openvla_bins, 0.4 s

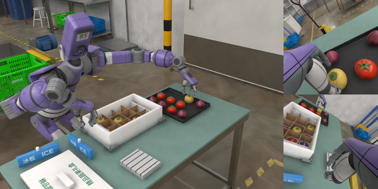R -242 123 1251, 4 89 46, 91 -22 35, 14, tips 15 32 124, 21 62 125, 4 62 125, -13 62 122. L 304 -3 1819, -2 92 40, -77 -27 58, 39, tips 15 -10 125, 15 -84 125, 6 -44 74, -10 -40 66. Base. Camera 905, -4 -89 -46

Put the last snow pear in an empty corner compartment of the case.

128 128 128 128 128 128 37 128 128 128 128 128 128 128 128 128 128 128 128 129 140 134 127 129 127 104 128 128 128 128 128 128 128 128 128 128 128 128 128 128 128
